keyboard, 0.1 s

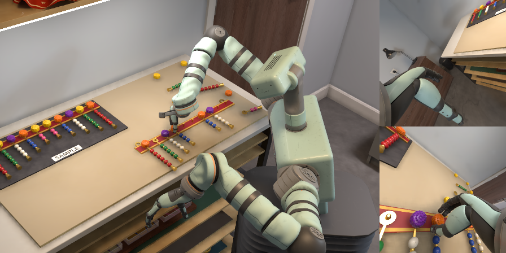R 48 1186 1530, 0 100 0, -16 0 99, 31, tips 13 17 105, 18 61 105, 4 62 105. L 35 1046 951, 0 100 0, 96 0 27, 81, tips 13 10 103, 18 -89 104, 3 -90 105. Base. Camera 1227, 5 61 79, 100 -9 0

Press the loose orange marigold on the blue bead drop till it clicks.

R> d2 r3 s8 z7
